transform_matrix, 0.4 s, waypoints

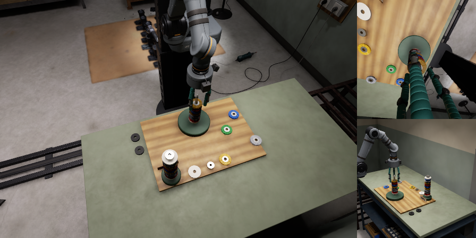R 493 -103 191, 0 0 -100, -48 -88 0, 67. Base. Camera 1012 -372 914, -53 19 -83, 33 94 0
matrix: 0.880 -0.475 0.004 0.493 -0.475 -0.880 0.000 -0.103 0.004 -0.002 -1.000 0.191; gripper: 0.067
base: 0.000 0.000 0.000

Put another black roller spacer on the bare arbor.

matrix: 0.876 -0.483 0.005 0.493 -0.483 -0.876 0.000 -0.103 0.004 -0.002 -1.000 0.221; gripper: 0.055
